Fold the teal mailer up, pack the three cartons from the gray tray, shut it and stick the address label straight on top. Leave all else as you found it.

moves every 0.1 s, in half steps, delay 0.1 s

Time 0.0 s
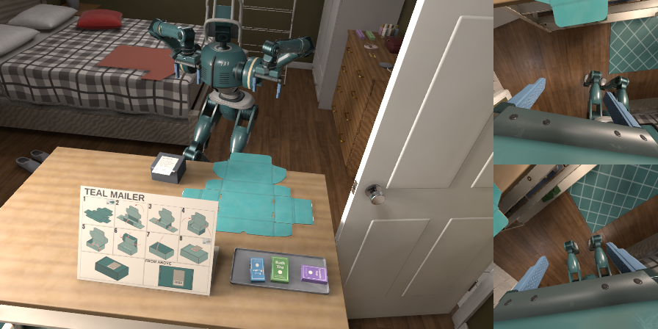C538 R444676640500600500409500542110e399635699 L538679622500600499409501542110e586638678

hold
R500496500 L500496500
R500488500e500488500 L500488500e500488500
R500474500e500474500 L500474500e500474500
R500462500e500462500 L500462500e500462500
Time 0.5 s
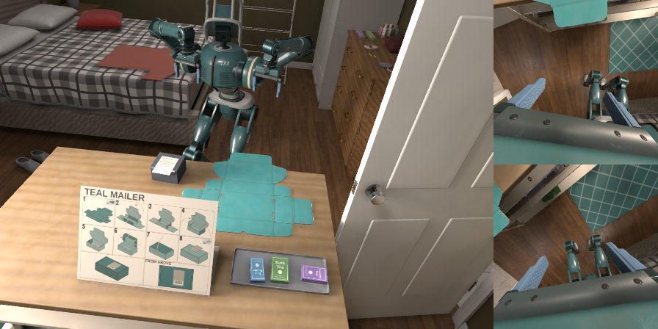C538 R444674640500600500409500542110e400634699 L538677622500600499409500542110e586637678

R500454500e502458501 L500454500e498456499
R500448500e504454501 L500448500e497454501
R500450500e502456501 L500450500e497456501
R500456500e500458500 L500456500e500458500
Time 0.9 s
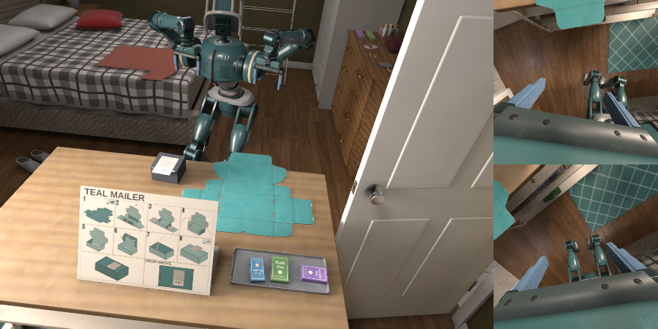C538 R444664640500600500409500542110e400626699 L538667622500600499409501542110e586629678

R500460500e498458499 L500460500e500458500
R500458500e500458500 L500458500e500458500
R500460500e500460500 L500460500e500460500
R500462500e498460499 L500462500e500460500
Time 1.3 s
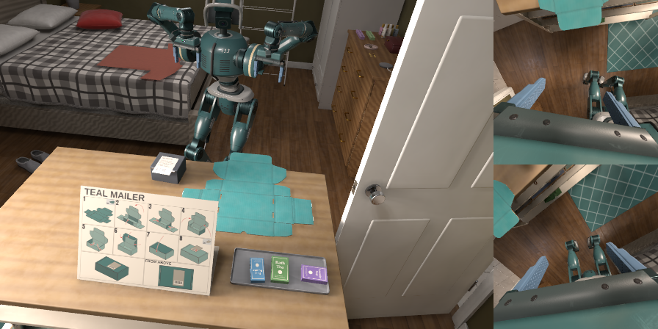C538 R444655640500600500409500542110e400617699 L538658622500600499409500542110e586620678

R500458500e500458500 L500460500e500458500
R500460500e498458499 L500460500e500460500
R500458500e500458500 L500458500e500458500
R500460500e500458500 L500458500e500458500
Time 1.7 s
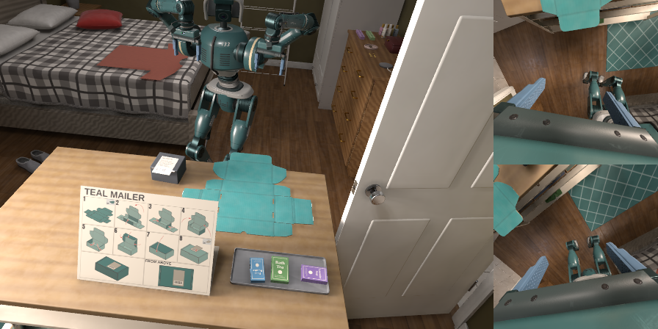C538 R444646640500600500409500542110e400608699 L538649622500600499409501542110e586611678

R500460500e500458500 L500460500e500458500
R500458500e500458500 L500458500e500458500
R500460500e498458499 L500462500e501460498
R500470500e496460499 L500470500e505462497
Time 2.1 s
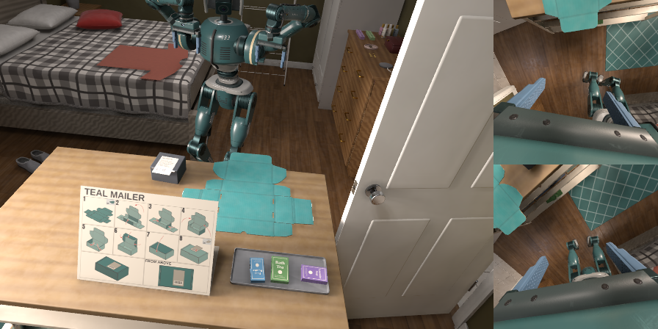C538 R444637640500600500409500542110e400599699 L538640622500600499409501542110e586602678

R500484500e496474499 L500484500e503476499
hold
hold
hold
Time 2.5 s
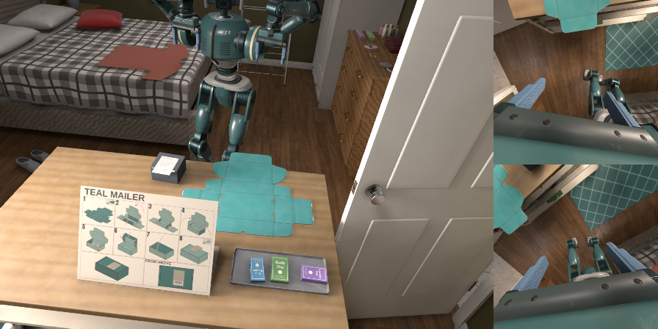C538 R444635640500600500409500542110e399594699 L538638622500600499409500542110e587597678

hold
L500498500
B502501501
B508503506
B517506514
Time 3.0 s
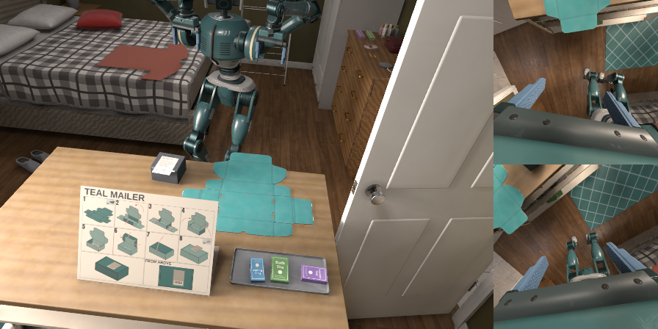C538 R444634640500600500409500542110e400594699 L538637622500600499409501542110e586597678

B527510522
B537514529
B545518535
B552521541
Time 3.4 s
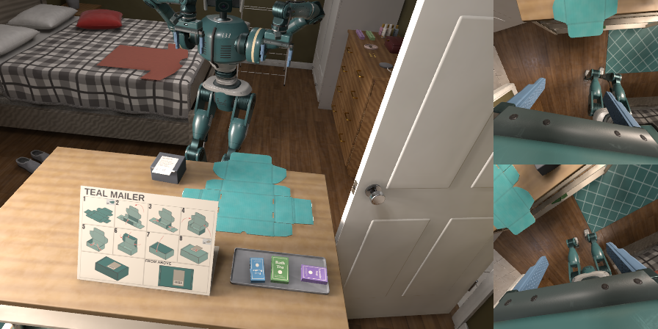C538 R450634624500600500407500536110e401594683 L545637613500600499407501536110e589597673

B557523546
B561524549
B564526551
B565527552
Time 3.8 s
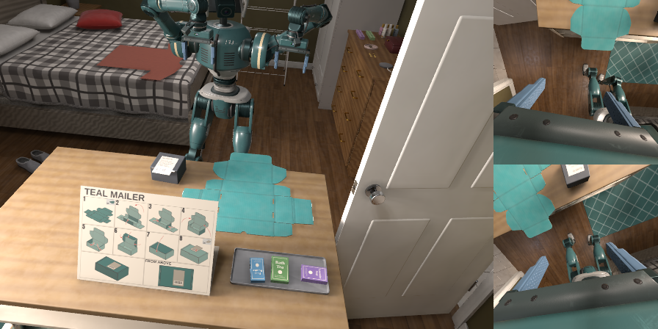C538 R464634594500600500403500523110e408594648 L560637596500600499403501523110e595597662

B564527553
B562526551
B560524548
B556522544
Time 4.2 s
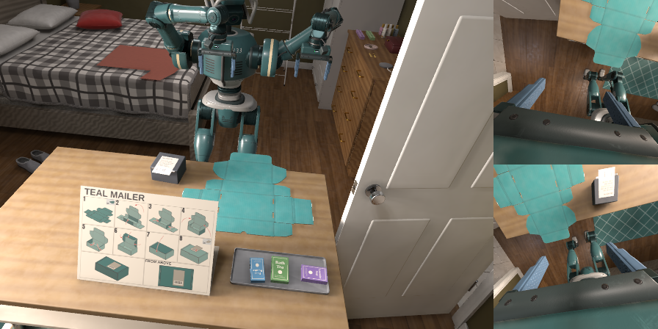C538 R485634564500600500400500508110e421594608 L580637580500600499400500508110e604597650

B549520540
B542517534
B534513527
B525509520
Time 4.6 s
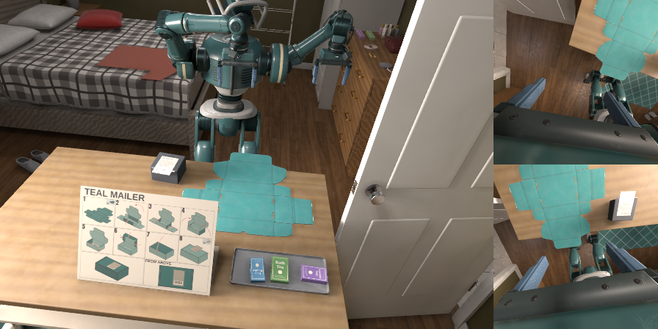C538 R504635543500600500400500497110e436594578 L596637570500600499400500497110e613597642

B516506513
hold
hold
hold
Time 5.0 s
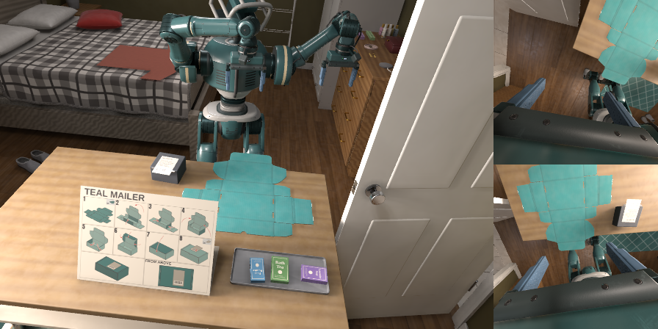C538 R510635538500600500400500493110e442594568 L601637567500600500400500494110e616597639

hold
hold
hold
hold
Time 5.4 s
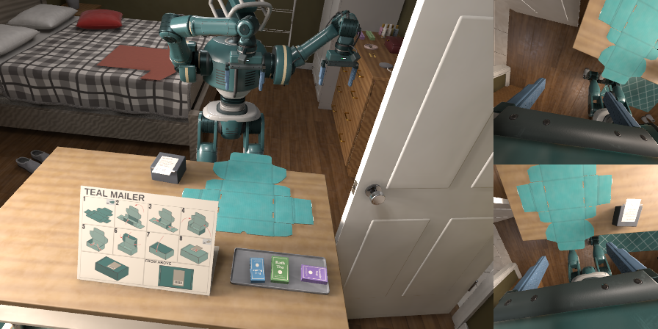C538 R509634538500600500400500493110e442594569 L600637567501600499400500494110e616597639

hold
hold
R506502502501502496500
R513502506504504493500
R521504511508506488500
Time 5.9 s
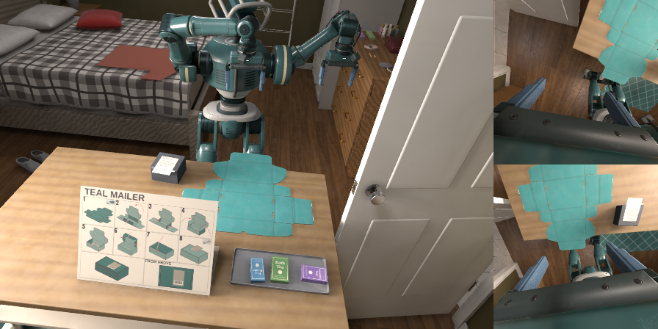C538 R510635538502600501400502494110e442594569 L600637567501600499400501494110e616597639

R530504517512510483500e499502497
R539504522515514480500e496502499
R546500526519518475500e494502498
R553498531525522470500e492508493
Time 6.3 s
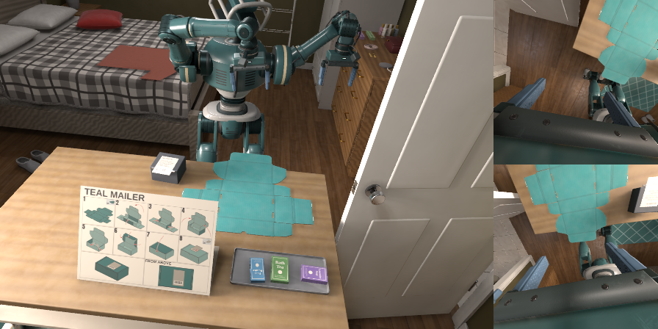C538 R517635542515598509401514503110e441595568 L600637567501600499400501494110e616597639

R561490533530528468500e490510492
R566482537535532465500e490510492
R570472536542536463500e490510492
R571460533551540462500e489512490
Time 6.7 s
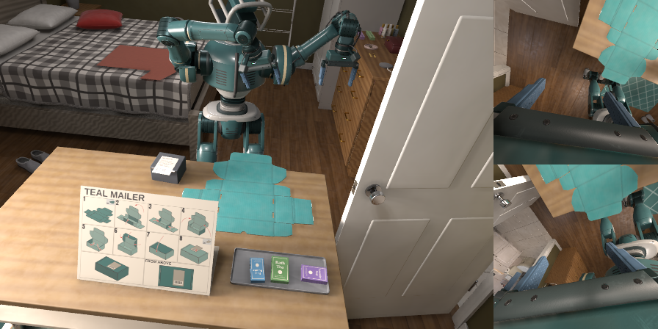C538 R530633550540588525410533529110e440596566 L600637567501600499400500494110e616597639

R573448527559544463500e489514490
R571436520565548463500e487516489
R567428508573552465500e485518489
R559418493583554467500e483518488
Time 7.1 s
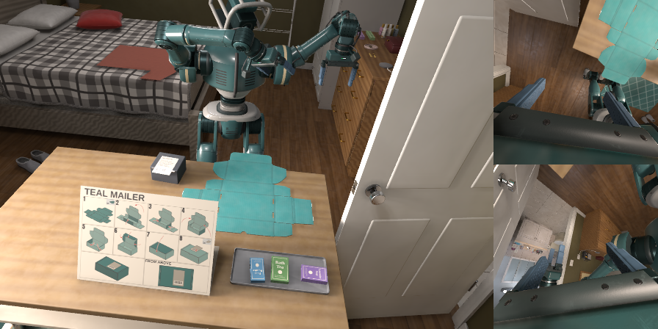C538 R546619555575554539441528575110e437600564 L600637567501600499400500494110e616597639

R549414472592556470500e483518488
R540418450600556473500e485518489
R528424429608556475500e485520489
R516440410615556478500e483522488
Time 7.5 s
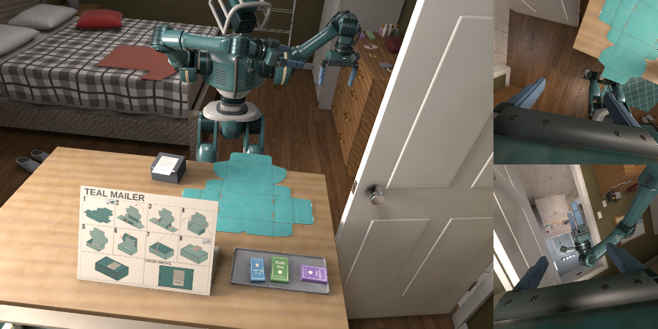C538 R555604547594517530473481595110e435602562 L600637567501600499400501494110e616597639

R504458394622554478500e483522488
R492484379625554479500e485522489
R482514372626554483500
R478540372621554486500
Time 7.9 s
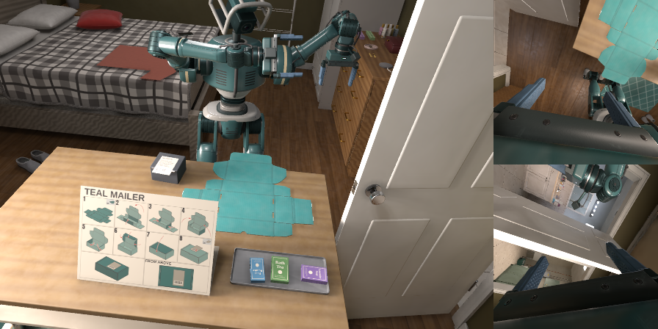C538 R554598521599492486498408540110e431607560 L600637567501600499400501494110e616597639

R476560382607556490500
R480574396590554497500e514526484
R483582412574552506500e525526483
R484588429563548513500e533526484
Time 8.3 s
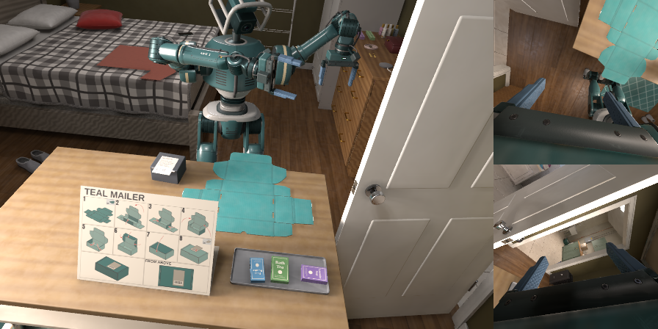C538 R550611501588508453497402479110e432611557 L600637567501600499400501494110e616597639

R480592447557544519500e537524485
R475594462556540523500e536524487
R465592471551536524500e534524488
R453588476546534526500e529526489
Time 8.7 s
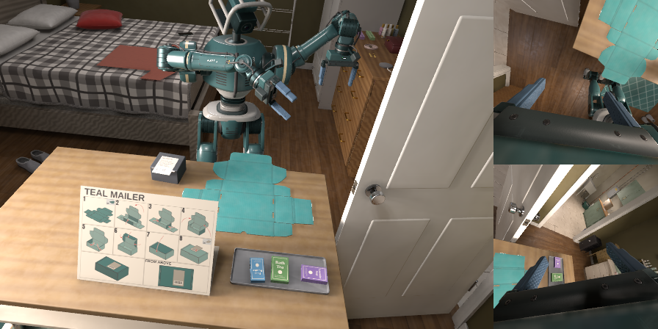C538 R546630491567542439498419442110e439616554 L600637567501600499400501494110e616597639

R444580479543530529500e527528490
R436574483540528531500e524526491
R432570488538526530500e524528491
R432564496537522529500e522528492
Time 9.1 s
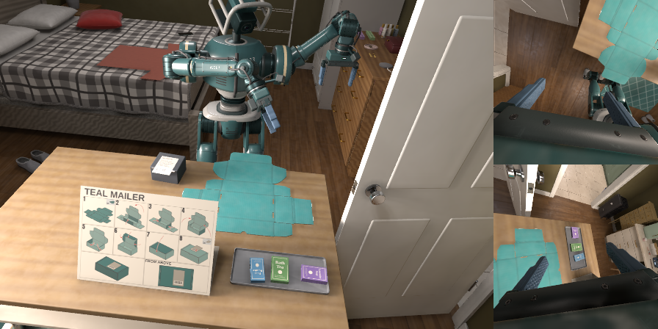C538 R534646487542571444497440420110e445622552 L600637567501600499400501494110e616597639

R433562505537518527500e517530493
R438556515538516525500e516526495
R444550521537514523500e516522497
R449544525535510520500e516520497
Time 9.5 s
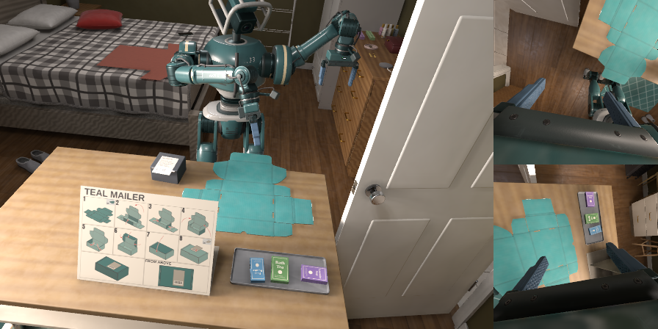C538 R520658488521590463496463407110e449628550 L600637567501600499400501494110e616597639

R453540526533508520500e513522500
R459532528530506517500e513516498
R465528528527504513500e509514499
R470520526523504512500e509512499
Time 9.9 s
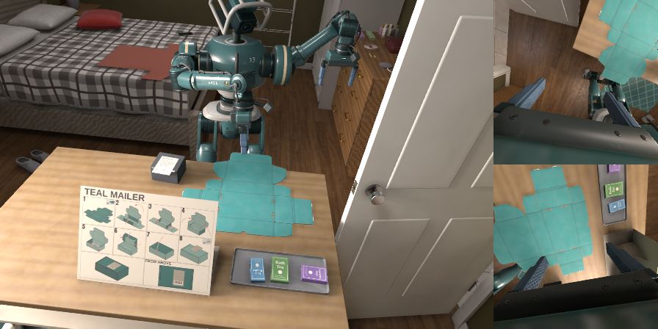C538 R511666494508598484494484401110e451632550 L600637567501600499400500494110e616597639

R476516521520502509500e509512499
R482512517516502508500
R487510514513500506500
R492506510507500504500
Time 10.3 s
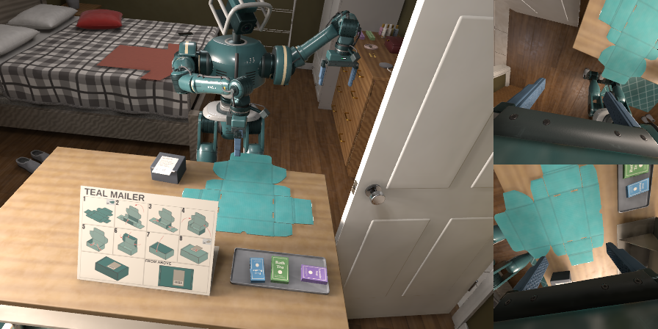C538 R506669498501600497493498400110e453635549 L600637567501600499400501494110e616597639

R496502505504500501500
hold
hold
R500502500500500500474 L503502499500500500460
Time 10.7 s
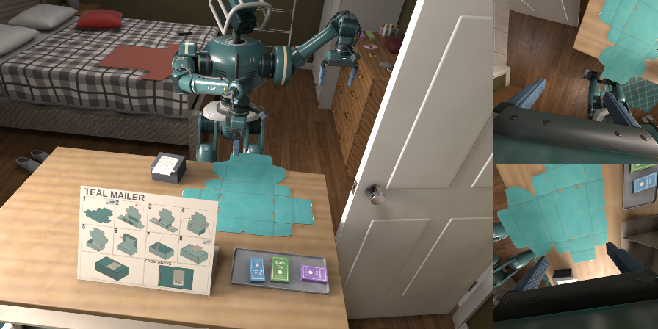C538 R506670499500600500493500400110e453635549 L600637567501600499400501494110e616597639

R500506500 L508510494498498506460
R501514498 L518524485494496511460
R501528498 L532546473490494518460
R500542500 L542566463487490525460
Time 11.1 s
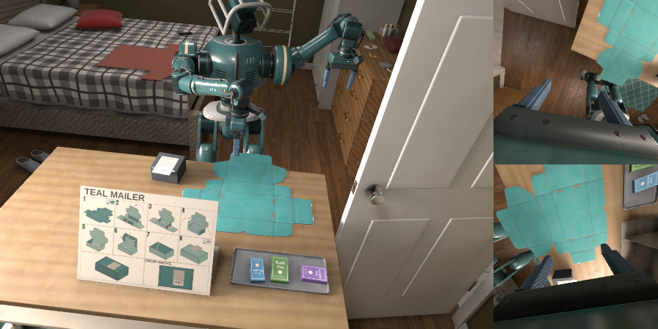C538 R506672499500600500493500400087e453636549 L603641565495600497400495492085e618600639

R500556500 L541582459485488531460
R500564500 L534590456487486532460
R500570500 L524596455489484532460e537582489
R500572500 L513602456492484531460e530580487
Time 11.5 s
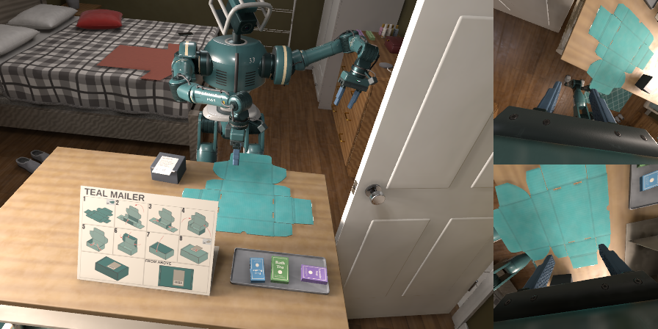C538 R506684499500600500493500400084e451642548 L611658557474596486405472485049e628616638

R500572500 L501608458494484532460e524580485
R500570500 L491606459497486528464
R500556500 L485580470500490519500
R500542500 L484554480504496508500e506536477
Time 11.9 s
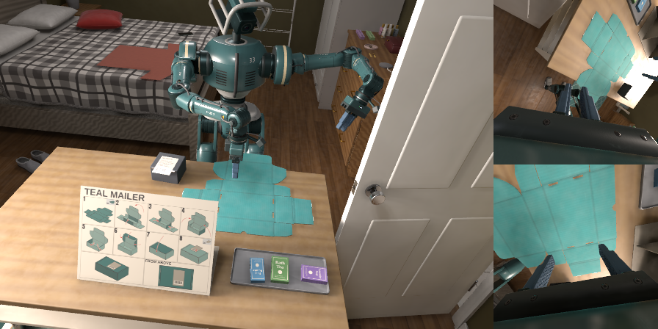C538 R506699499500600500493500400084e449650548 L610680548456587480416452477013e633633635

R500534500 L484538484504500501500
R498536499 L482540485506500502500
R500548500 L470546477506504500500
R500556500 L456556468509506499500
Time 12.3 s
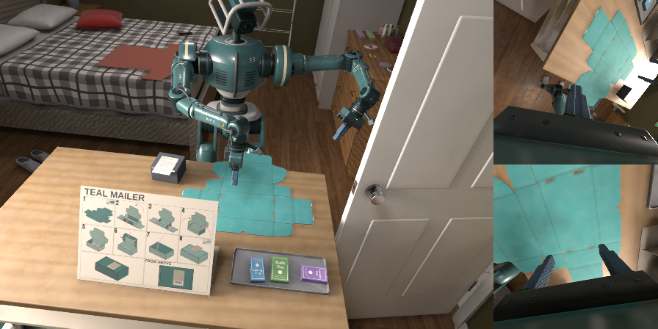C538 R506707499500600500493500400084e449654548 L607689544454587483417451474000e634635630

R500558500 L444560464510510495500
R498552499 L437558462511512493500
R500538500 L432552462508516490500
R500522500 L431546462507518485500
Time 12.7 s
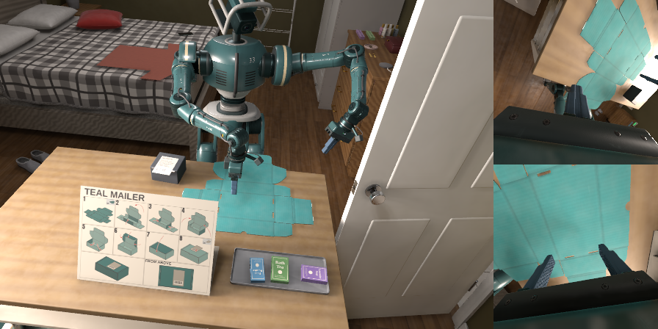C538 R505719499500600500493500400084e450661549 L593702536457590494412457479000e626622607

R500510500 L432536462504520480500
L434530463503520478500
R500500500 L443524464500520475500
L449518464499520470500e439486431
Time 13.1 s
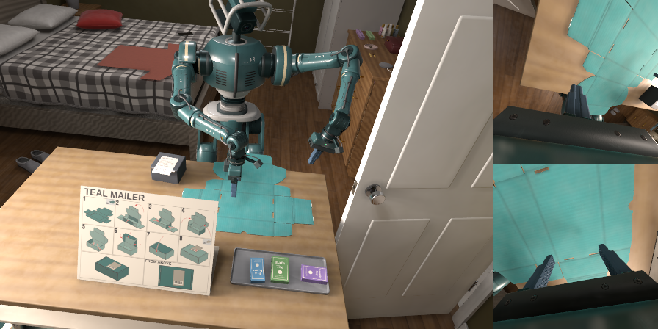C538 R505720499500600500493500400084e450662550 L581709529469595501405470490000e617619592

L458510463496520467500e444494441
L466506463495520465500e448498449
L478524471493516470500e463516458
L489552482494510479500e478534465
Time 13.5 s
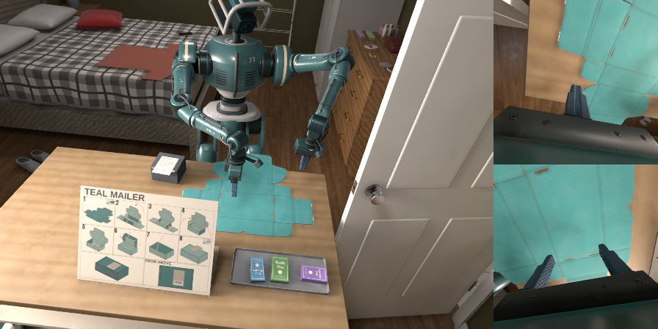C538 R506720499500600500493500400084e450662550 L572711521493600502400493504000e605617579

L498562493
L501550498499500497500
L500528500
L500512500
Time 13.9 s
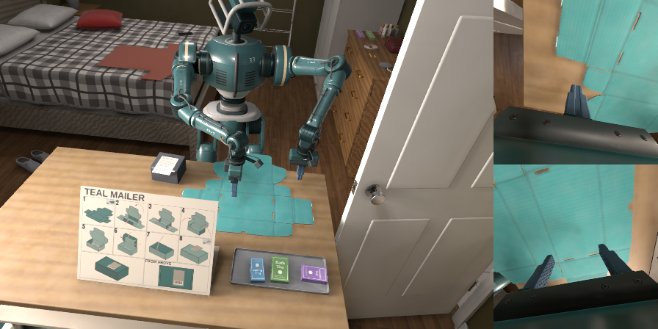C538 R506720499500600500493500400084e450662550 L571722519500600500400500507000e601624573

hold
hold
L516494514
L535486529
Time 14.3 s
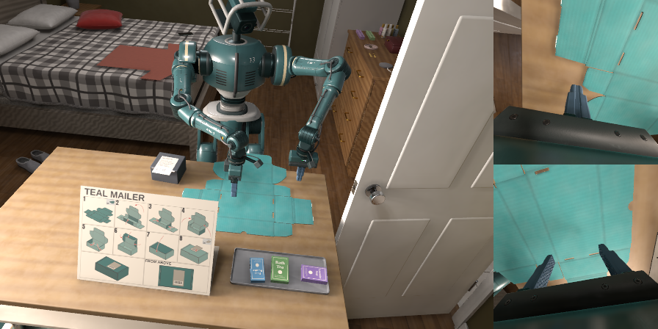C538 R506720499500600500493500400084e450662550 L572723519500600500400500507000e601624573

L563476551
L583470568
L594466578
L597464581
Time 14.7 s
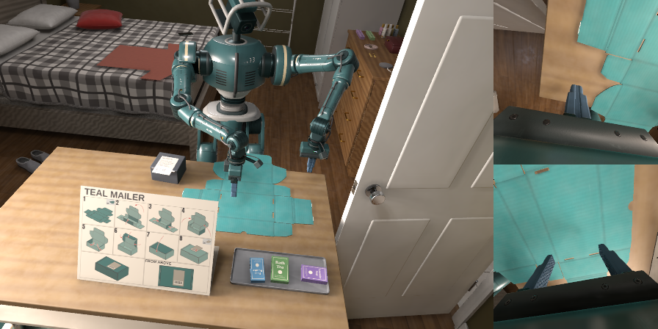C538 R506720499500600500493500400084e450662550 L586717531500600499400500507000e611620584

L597464581
L596464579
L587468574
L579472567
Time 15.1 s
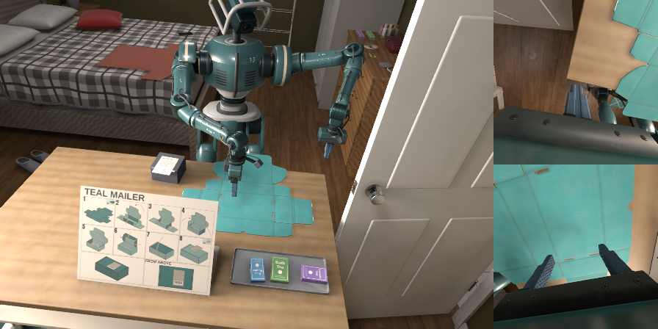C538 R506720499500600500493500400084e450662550 L606710547499600499400499507000e626621608

L569476557e538602601
L555480544503502499500e530646586
L545486536e510664558
L542486533e494634538
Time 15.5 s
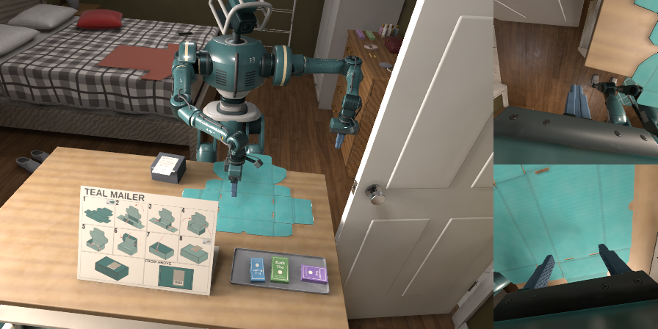C538 R506720499500600500493500400084e450662550 L618705558499600499400499508000e634642630

L543486536e487598533
L545500541e485566533
L546532545e482562542
L530568537e476564538
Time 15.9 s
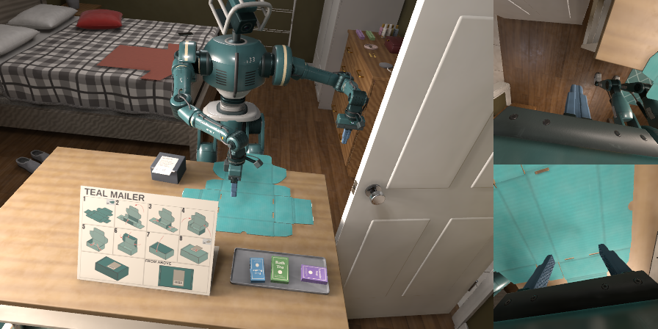C538 R505720499500600500493500400084e450662550 L627705565499600500400499508000e632665638

L497598516
L465594486
L444558460
L436520445
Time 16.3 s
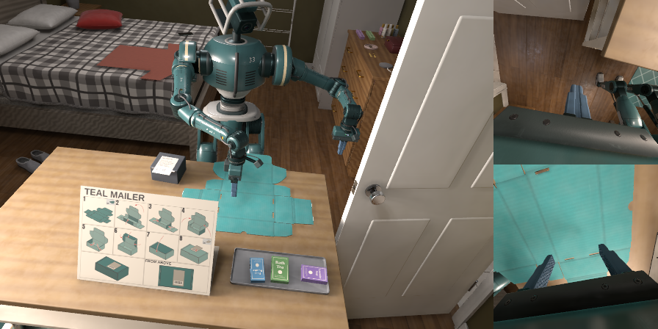C538 R506720499500600500493500400084e450662550 L622723565500600501400500507000e629674640

L431504441
L432500439
L431498437
L421498427
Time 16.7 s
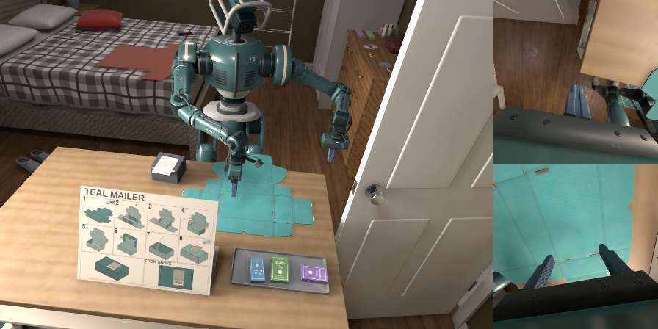C538 R506720499500600500493500400084e450662550 L610724554500600501400500507000e629676629

L409496419e457542397
L403496412e459518391
L403496412e456500392
L403496412e444502397
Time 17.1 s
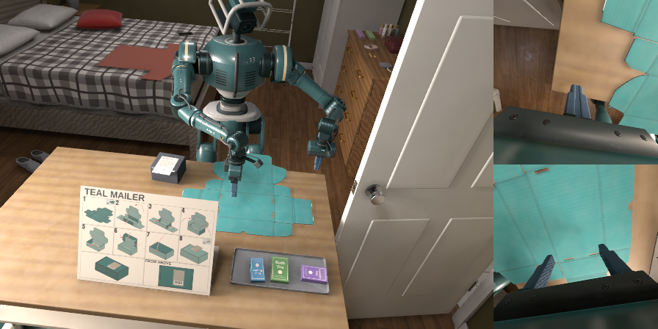C538 R506720499500600500493500400084e450662550 L589723535500600501400500507000e618685602

L406496416e438502403
L424498432e450494424
L448498453e464490450
L474498477
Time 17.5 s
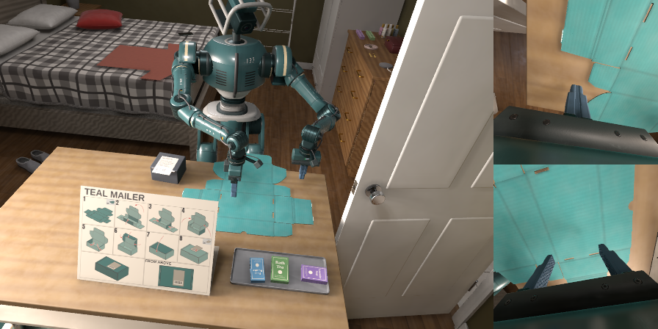C538 R505720499500600500493500400084e450662550 L574723521500600501400500507000e608684588

L490500492
hold
hold
R500514500 L499518497
